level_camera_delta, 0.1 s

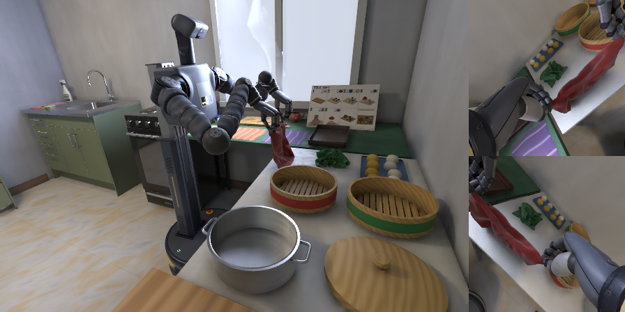R 131 322 1011, -1 100 -1, 98 1 -22, 0, tips 13 49 120, 20 56 125, 4 54 124, -12 51 122, -28 52 109. L 224 322 1210, 0 100 1, -80 0 60, 0, tips 16 -44 122, 20 -59 125, 4 -56 125, -13 -52 122, -28 -54 109. Base. Camera 521, -3 39 92, 100 8 0

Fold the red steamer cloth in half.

R500498500500501500500t506519490i500484494m501495498r500500500l500500500 L500498500500499500500t503476488i500517493m501507496r500500500l500500500 B500500500
